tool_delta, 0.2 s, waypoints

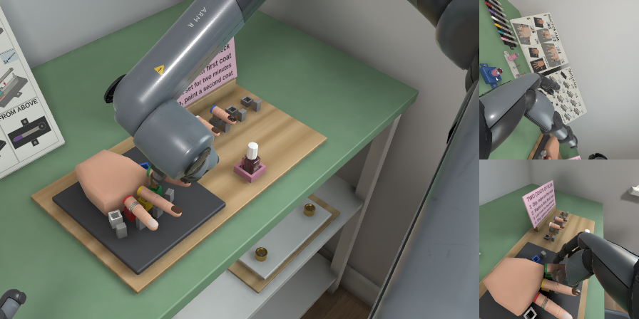R -63 621 606, -42 89 17, 63 15 76, 2, tips 16 33 123, 25 59 125, 6 45 63, -14 43 56. L -212 435 251, 1 -15 99, 96 -28 -5, 96, tips 17 13 122, 29 -106 123, 6 -107 125, -18 -107 121. Base. Camera 702, 6 69 72, 100 -8 0

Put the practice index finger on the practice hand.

R499501503499500499498t503514496i499487495m500500500r500500500 B500500500
